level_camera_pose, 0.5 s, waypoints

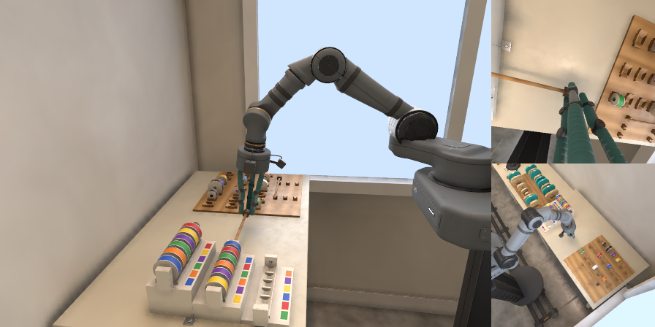R -9 484 973, -13 99 2, -75 -11 65, 25. Base. Camera 556, -1 32 95, 100 3 0
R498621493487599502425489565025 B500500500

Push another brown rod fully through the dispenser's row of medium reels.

R492620463487599501425489565018
